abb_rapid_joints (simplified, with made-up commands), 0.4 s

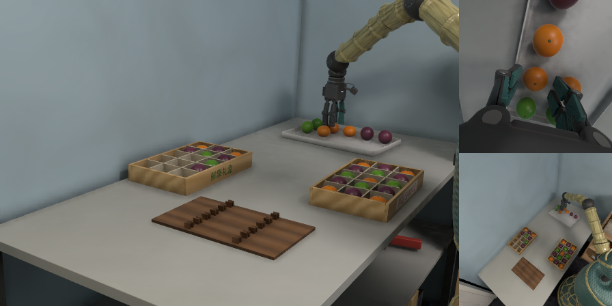R joints 126 37 -17 62 -8 -57 -26, 759 -795 836, 0 0 -100, 16 99 0, 61. Torso joints 542. Base. Camera 51 1333 1321, 46 -84 -28, -87 -49 3
MoveAbsJ [126.2,37.2,-16.7,61.8,-7.7,-56.9,-26.1], v10, fine, tool0;
g_MoveTo 61.3;
Set_torso [542.3];
Set_base [0.0,0.0,0.0];

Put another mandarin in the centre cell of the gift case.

MoveAbsJ [125.5,37.4,-16.4,61.9,-7.6,-56.1,-26.2], v30, fine, tool0;
